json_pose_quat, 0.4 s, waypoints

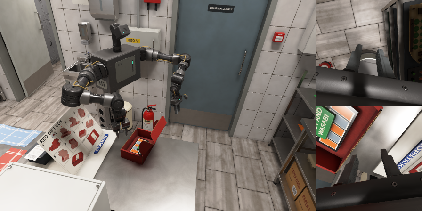R 425 -362 1009, -7 12 -99, -44 -90 -8, 47. L 526 180 941, 21 -4 -98, 2 -100 4, 30. Base. Camera 1173 -1037 1930, -47 68 -57, 81 59 4
{"right": {"position": [0.425, -0.362, 1.009], "rotation": [0.051, -0.972, 0.223, 0.046], "gripper": 0.047}, "left": {"position": [0.526, 0.180, 0.941], "rotation": [0.019, 0.994, 0.010, 0.103], "gripper": 0.030}, "base": [0.000, 0.000, 0.000]}

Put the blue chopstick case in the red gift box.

{"right": {"position": [0.343, -0.414, 0.980], "rotation": [0.068, -0.871, 0.477, 0.096]}}
